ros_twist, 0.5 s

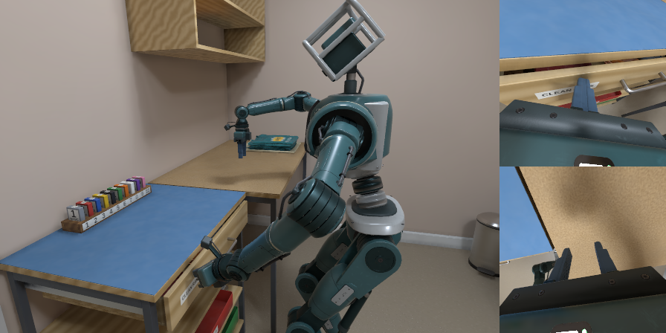R 509 -360 948, 1 0 -100, -1 -100 0, 43. L 432 342 760, 78 -38 -50, -43 -90 1, 0. Base. Camera 56 1050 1303, 27 -92 -27, -96 -28 -2

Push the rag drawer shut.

right_twist: {linear: {x: 0.000, y: 0.000, z: 0.000}, angular: {x: 0.00, y: 0.00, z: 0.00}}
right_gripper: {position: 0.043}
left_twist: {linear: {x: 0.025, y: 0.000, z: 0.000}, angular: {x: 0.00, y: 0.00, z: 0.00}}
left_gripper: {position: 0.000}
cmd_vel: {linear: {x: 0.000, y: 0.000}, angular: {z: 0.000}}
